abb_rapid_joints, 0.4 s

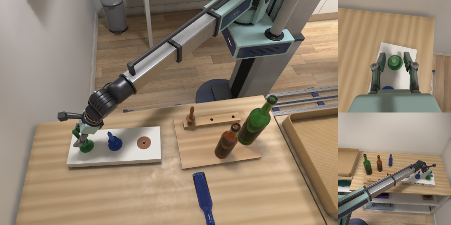R joints -37 88 199 196 -23 -52 -144, 877 543 130, 65 11 -75, 17 -99 1, 46. Torso joints 625. Camera 571 931 854, -7 -52 -85, -99 15 -1
MoveAbsJ [-37.4,87.7,198.9,195.6,-23.2,-52.3,-143.8], vmax, fine, tool0;
g_MoveTo 46.0;
Set_torso [624.9];

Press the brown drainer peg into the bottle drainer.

MoveAbsJ [-37.7,88.4,193.9,190.6,-23.2,-53.1,-143.8], vmax, fine, tool0;
